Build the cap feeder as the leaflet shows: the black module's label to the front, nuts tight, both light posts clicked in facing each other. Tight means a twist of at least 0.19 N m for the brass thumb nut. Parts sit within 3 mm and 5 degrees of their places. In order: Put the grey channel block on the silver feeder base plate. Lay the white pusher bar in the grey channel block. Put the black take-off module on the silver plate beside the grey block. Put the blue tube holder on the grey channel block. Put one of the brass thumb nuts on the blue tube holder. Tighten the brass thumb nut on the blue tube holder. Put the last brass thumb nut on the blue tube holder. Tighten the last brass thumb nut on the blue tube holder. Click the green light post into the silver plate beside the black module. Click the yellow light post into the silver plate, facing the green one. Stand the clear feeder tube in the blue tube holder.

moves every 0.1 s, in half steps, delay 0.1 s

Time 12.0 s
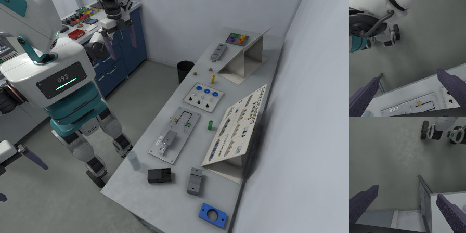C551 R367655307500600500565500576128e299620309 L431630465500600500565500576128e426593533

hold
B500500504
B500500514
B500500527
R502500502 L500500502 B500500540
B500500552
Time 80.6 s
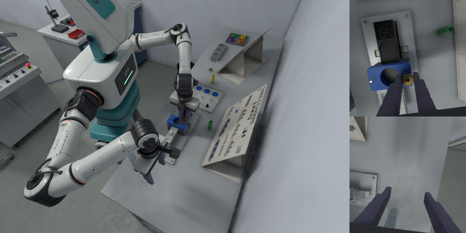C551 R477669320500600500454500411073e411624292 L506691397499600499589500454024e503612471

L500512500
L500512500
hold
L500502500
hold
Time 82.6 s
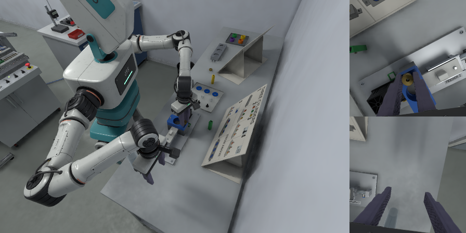C551 R477669320500600500454500411073e411624292 L506694397500600500427500432024e505621472

L502502498500614500500
L500502498500614500500
L500502498498614500500
L500502498498614500500
L500502498498614500500
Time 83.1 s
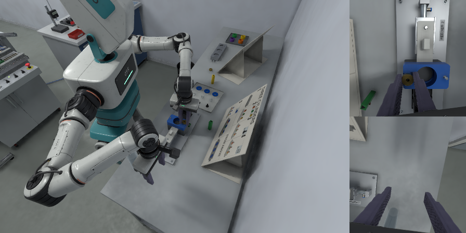C551 R477669320500600500454500411073e411624292 L506694397500600500409500543024e505623472

L500502498500614500500e500502500
L500502498500614500500
L500502498500614500500
L500502498500614500500
L500502498500614500500
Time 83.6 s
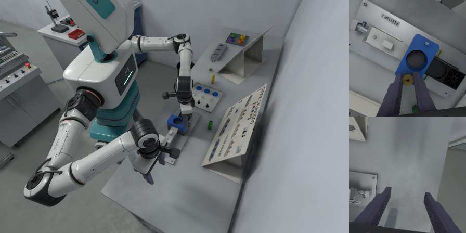C551 R477669320500600500454500411073e411624292 L506694397500600500484500599024e505625472

L500502500500614500500
L500502500500616500500
L500502500500616500500
L500502500500608500500
L500502500500582500500
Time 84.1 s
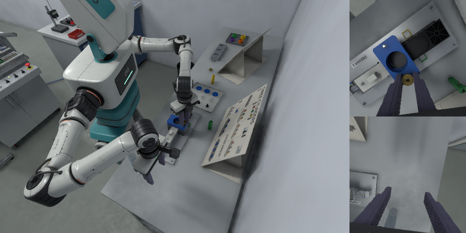C551 R477669320500600500454500411073e411624292 L506694397500600500586500551024e506627472

L500502500500552500500
L500502500500524500500
hold
hold
L500502500500494500515
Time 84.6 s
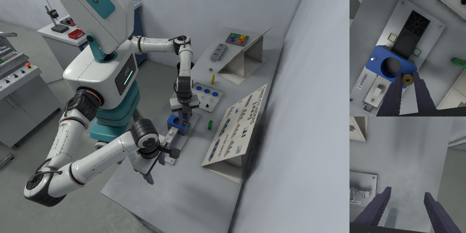C551 R477669320500600500454500411073e411624292 L506694397500600500598500520024e506627472

L500502500500484500512
L500502500500468500500
L500502500500450500500
L500500500500422500500
L500498500500398500500
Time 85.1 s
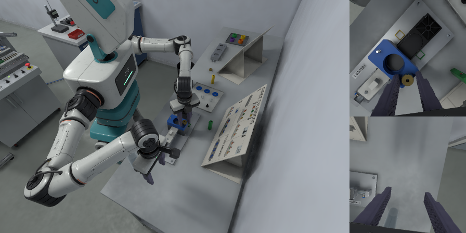C551 R477669320500600500454500411073e411624292 L506694397500600500587500549036e506627472

L500498500500388500500e498488502
Re498496500 L500498500500386500500
L500498498498384500500
L500498498498384502500
L500500502500384502500
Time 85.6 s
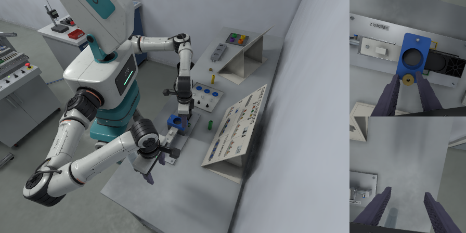C551 R477669320500600500454500411073e411623293 L506694397500600500499500600036e505625472

L500500500500386500500
L500500500500386500500
L500500500500384500500
L500500500500384500500
L500500500500386500500
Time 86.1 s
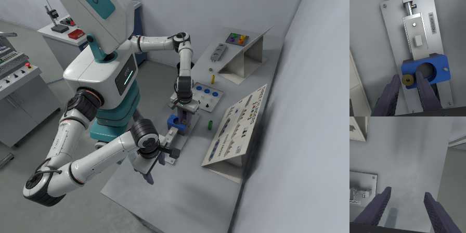C551 R477669320500600500454500411073e411623293 L506694397500600500410500545036e505623472

L500500500500386500500
L500500500500384500500
L500500500500384500500
L500500500500386500500
L500500500500386500500e497484497
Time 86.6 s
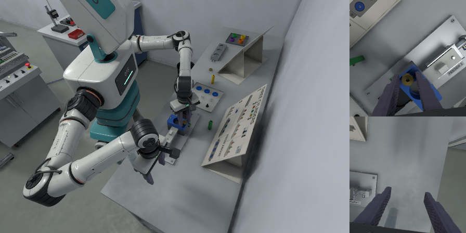C551 R477669320500600500454500411073e411623293 L506694397500600500419500441036e505621472

L500500500500384500500
L500500500500384500500
L500498500500386500500
L500500500500386500500
L500500500500384500500
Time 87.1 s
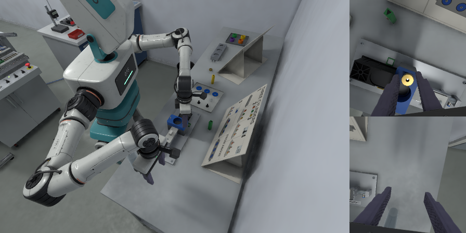C551 R477669320500600500454500411073e411623293 L506694397500600500504500400036e504617472

L500500500500384500500
L500500500500390500464
L500500500500418502500
L500500500500450502500
L500500500500482500500
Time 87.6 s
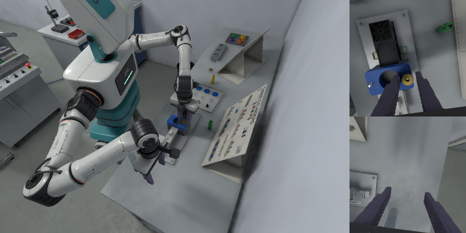C551 R477669320500600500454500411073e411623293 L506694397500600500588500453027e504614471

L500500500500508500500
L500500500500530500500
L500500500500550498500
L500500500500578500500
L500500500500602500500
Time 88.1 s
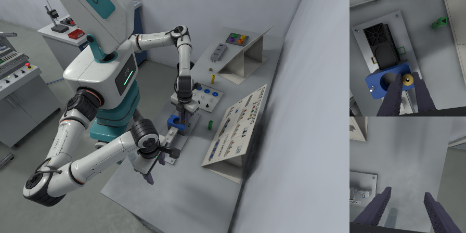C551 R477669320500600500454500411073e411623293 L506694397500600500574500433023e504615471

L500500500500614500500
L500500500500616500500e502510502
L500500500498616500500
L500500500500616500500
L500500500500616500500
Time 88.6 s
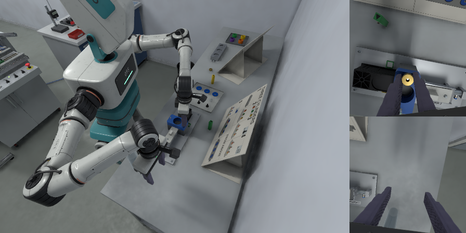C551 R477669320500600500454500411073e411623293 L506694397500600500476500403023e504618472

L500500498498616500500
L500500500498616500500
L500500500498616500500
L500500498498616500500
L500500498500616500500
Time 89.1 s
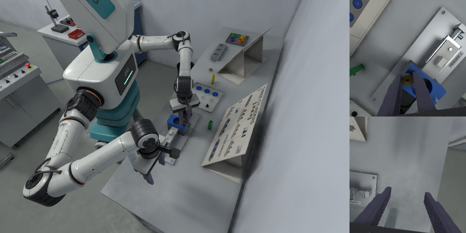C551 R477669320500600500454500411073e411623293 L506694397500600500403500478023e505622472

L500500498500616500500
L500500498498616500500
L500500500498616500500
L500500500500616500500
L500500498500616500500e500500498
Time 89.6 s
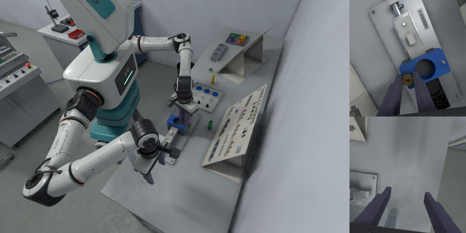C551 R477669320500600500454500411073e411623293 L506694397500600500436500577023e506624473

L500500498500616500500
L500500498500616500500
L500500500500616500500
L500500500500616500500
L500500500500616500500
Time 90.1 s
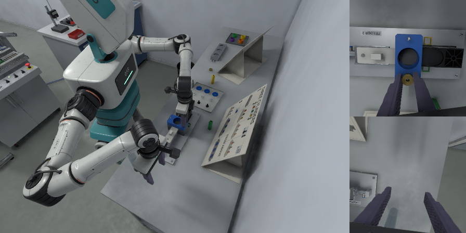C551 R477669320500600500454500411073e411623293 L506694397500600500540500592023e506626472

L500500500500616500500
L500500500500612500500
L500500500500584500500
L500500500500552500500
L500500500500524500500
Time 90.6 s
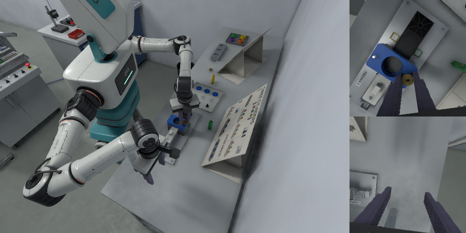C551 R477669320500600500454500411073e411623293 L506694397500600500597500523023e506627472

hold
hold
L500500500500494500515
L500500500500484500512
L500500500500468500500
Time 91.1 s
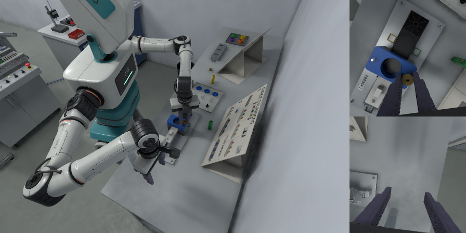C551 R477669320500600500454500411073e411623293 L506694397500600500598500518023e506627472

L500500500500450500500
L500500500500422500500
L500500500500398500500
L500500500500388500500
L500500500500384500500
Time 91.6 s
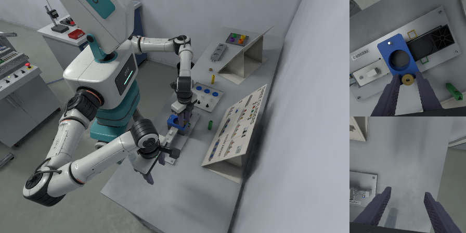C551 R477669320500600500454500411073e411623293 L506694397500600500563500578035e506627472

L500500500500384500500e499486504
L500500500500384500500
L500500500500384500500
L500500500500384500500
L500500500500384500500
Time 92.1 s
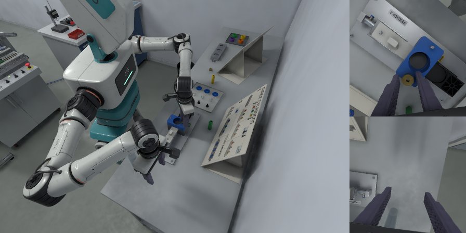C551 R477669320500600500454500411073e411623293 L506694397500600500459500591035e505624472

L500500500500384500500
L500500500500384500500
L500500500498384500500
L500500500498384500500
L500500500500384500500
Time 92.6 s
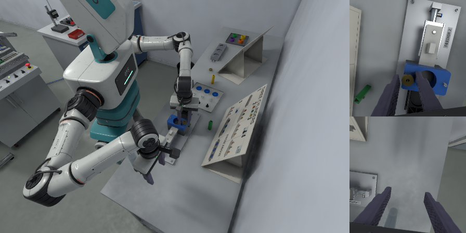C551 R477669320500600500454500411073e411623293 L506694397500600500400500504035e505623472

L500500500502384500500
L500500500500384500500
L500500500500384500500
L500500500500384500500e498486498
L500500498500386500500
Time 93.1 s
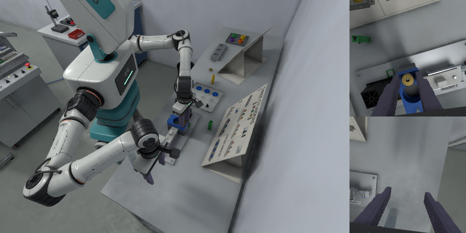C551 R477669320500600500454500411073e411623293 L506694397500600500442500419035e505621472

L500500500500386500500
L500500500500384500500
L500500500500384500500
L500500500500384500500e495480497
L500498500500390500464
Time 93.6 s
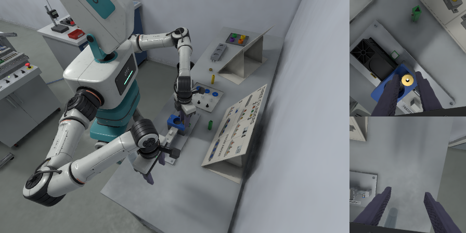C551 R477669320500600500454500411073e411623293 L506694397500600500555500417035e504617472

L500500500500416502500
L500500500500448502500
L500500500500482500500
L500500500500508500500
L500500500500530500500
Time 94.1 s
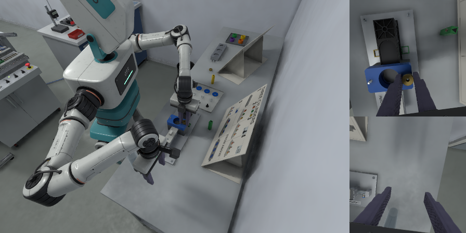C551 R477669320500600500454500411073e411623293 L506694397500600500590500456024e503614471

L500500500500550500500
L500500500500578500500
L500500500500604500500
L500500500500614500500
L502500500500616500500
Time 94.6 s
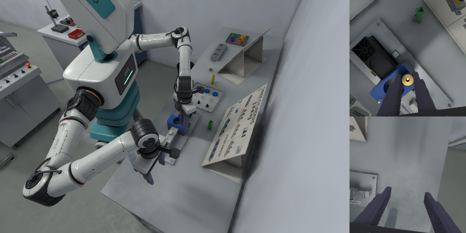C551 R477669320500600500454500411073e411623293 L506694397500600500540500409023e504616471

L502500500498616500500
L502500500498616500500
L502500500498616500500
L502500498498616500500
L502500498498616500500
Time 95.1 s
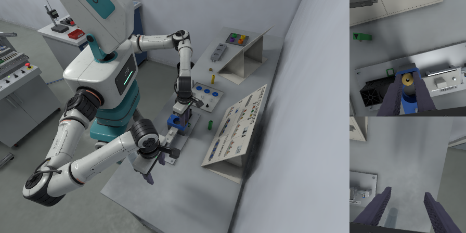C551 R477669320500600500454500411073e411623293 L506694397500600500436500423023e505620472

L502500498498616500500
L500500498498616500500
L500500498498616500500
L500500498498616500500
L500500498498616500500
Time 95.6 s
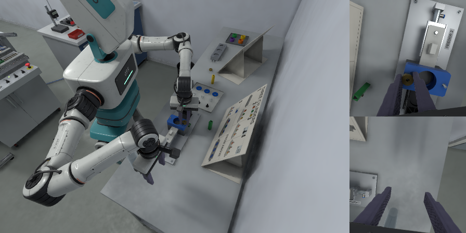C551 R477669320500600500454500411073e411623293 L506694397500600500402500522023e505623472

L500500498498616500500
L500500498500616500500
L500500498500616500500
L500500498500616500500
L500500498500616500500
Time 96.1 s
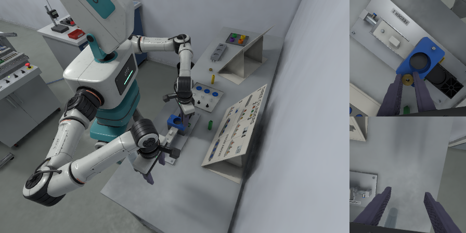C551 R477669320500600500454500411073e411623293 L506694397500600500475500597023e506626472

L500500500500616500500
L500500500500616500500
L500500500500616500500
L500500500500616500500
L500500500500610500500
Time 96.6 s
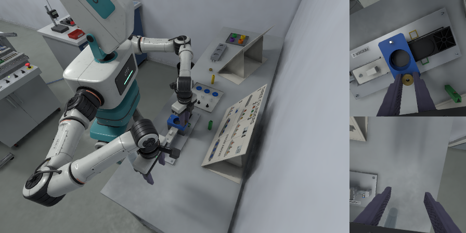C551 R477669320500600500454500411073e411623293 L506694397500600500575500566023e506627472

L500500500500584500500
L500500500500552500500
L500500500500524500500
L500500500500508500500
hold
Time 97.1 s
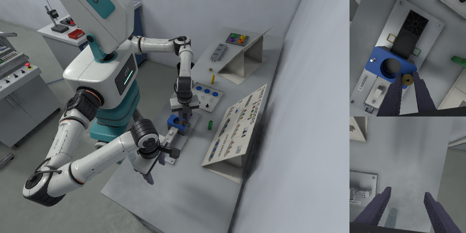C551 R477669320500600500454500411073e411623293 L506694397500600500599500516023e506628472

hold
L500500500500492500515
L500500500500484500512e500494498
L500500500500470500500
L500500500500450500500
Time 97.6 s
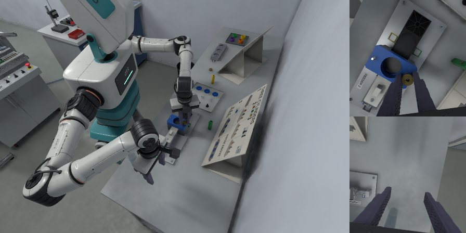C551 R477669320500600500454500411073e411623293 L506694397500600500597500524023e506628472

L500500500500422500500
L500500500500398500500
L500500500500386500500
L500500500500384500500
L500500500500384502500
